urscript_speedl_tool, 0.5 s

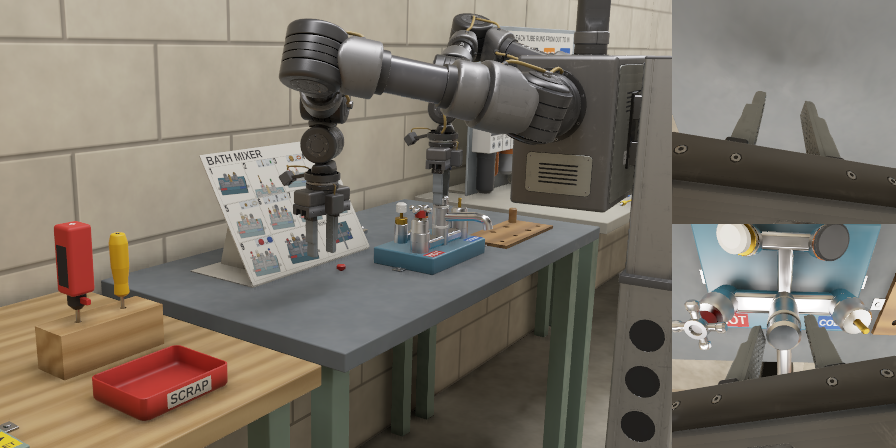R 246 333 1761, 0 100 0, 39 0 92, 44. L -26 381 1467, -1 100 1, 71 0 70, 39. Base. Camera 1304, 0 22 98, 100 -1 0

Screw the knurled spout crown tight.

speedl(in_tool([0.000, 0.000, 0.000, 0.00, 0.01, -1.97]), a=5) # right
rq_move(153) # right
speedl(in_tool([0.000, 0.000, 0.000, 0.00, 0.00, 0.00]), a=5) # left
rq_move(164) # left
set_base([0.000, 0.000, 0.000])
